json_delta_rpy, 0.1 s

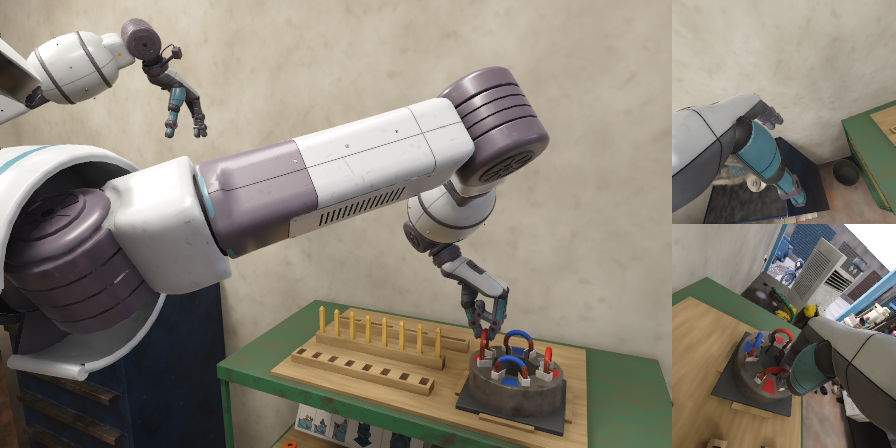R 642 -619 150, -2 -4 -100, -32 -95 5, 0, tips 22 47 153, 24 70 155, 9 54 81. L 773 180 591, 0 0 -100, -100 0 0, 119, tips 21 14 152, 30 -130 154, 6 -130 154. Base. Camera -310 -596 582, 93 30 -20, 30 -95 -3

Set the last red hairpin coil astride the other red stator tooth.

{"right": {"position": {"x": 0.5, "y": -0.4, "z": -3.8}}}
